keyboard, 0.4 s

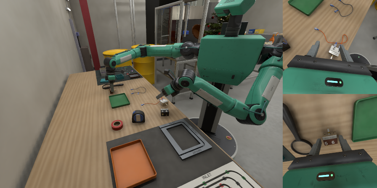R -258 444 913, -9 100 -4, 32 -1 -95, 58. L 111 392 686, -49 71 50, 72 0 69, 66. Camera 479, -2 48 87, 100 4 0

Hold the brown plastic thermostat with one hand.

R> f13 s1
